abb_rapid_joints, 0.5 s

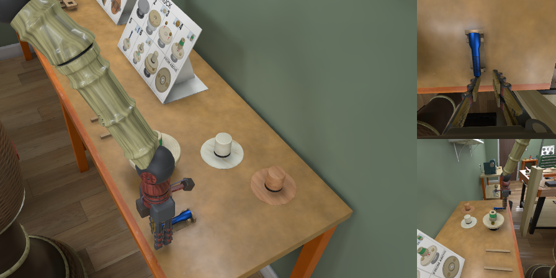R joints 48 41 24 85 0 30 133, 437 -458 872, -1 0 -100, -2 -100 0, 32. Torso joints 335. Camera 208 -961 1790, 41 57 -71, 84 -54 5
MoveAbsJ [48.4,41.3,23.8,85.1,-0.4,29.9,133.3], vmax, fine, tool0;
g_MoveTo 31.7;
Set_torso [335.1];

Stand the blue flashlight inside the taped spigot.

MoveAbsJ [46.8,39.1,22.6,85.2,-0.3,33.1,134.8], vmax, fine, tool0;
